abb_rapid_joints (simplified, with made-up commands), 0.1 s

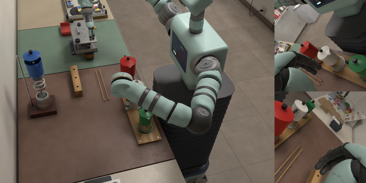R joints 117 86 -122 90 -48 76 75, 467 -327 257, 0 0 -100, 8 100 0, 34, tips 13 16 105, 17 62 105, 3 63 106. L joints 76 78 -51 101 -81 108 76, 408 232 302, 0 0 -100, 42 91 0, 78, tips 12 6 105, 18 -84 105, 3 -85 105. Torso joints 271. Base. Camera 643 1024 1177, -23 -67 -70, -96 28 4
T_ROB_R: MoveAbsJ [117.3,85.6,-122.1,90.2,-47.8,75.8,75.1], v10, fine, tool0;
T_ROB_R: g_MoveTo 33.7;
T_ROB_R: Set_thumb [12.8,16.2,104.5];
T_ROB_R: Set_index [17.5,62.3,105.1];
T_ROB_R: Set_middle [3.4,62.6,105.6];
T_ROB_L: MoveAbsJ [76.4,77.6,-51.4,101.2,-81.5,108.4,76.1], v10, fine, tool0;
T_ROB_L: g_MoveTo 77.7;
T_ROB_L: Set_thumb [12.3,5.9,104.6];
T_ROB_L: Set_index [18.1,-84.1,105.3];
T_ROB_L: Set_middle [3.4,-84.6,105.4];
Set_torso [270.8];
Set_base [0.0,0.0,0.0];

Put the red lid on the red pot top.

Stop;
